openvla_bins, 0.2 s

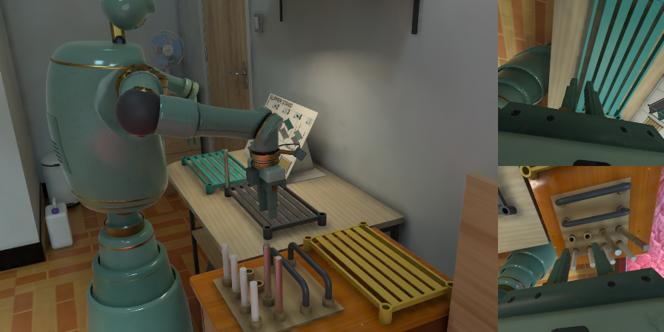R 45 105 1128, 6 93 36, 41 31 -86, 38. L -223 -96 1864, 6 93 35, 92 -18 34, 14. Base. Camera 714, -5 -93 -35

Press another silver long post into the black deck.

126 145 98 126 129 132 88 128 128 128 128 128 128 32 128 128 128
